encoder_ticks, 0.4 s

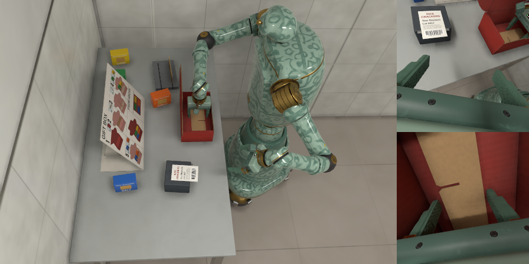R joints 81 0 -91 85 -140 106 -37, 415 75 866, -1 0 -100, 100 0 -1, 79. L joints -38 36 75 136 -107 98 -62, 283 431 1035, 66 -39 -65, -51 -86 1, 110. Torso joints 308. Base. Camera 563 1187 2352, -8 -56 -83, -100 6 5
2974,2044,1008,3017,461,3250,1624,79,1616,2462,2904,3593,826,3164,1348,110,308,0,0,2048

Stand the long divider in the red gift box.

2974,2043,1008,3016,461,3250,1623,60,1616,2462,2904,3593,826,3164,1348,110,308,0,0,2048
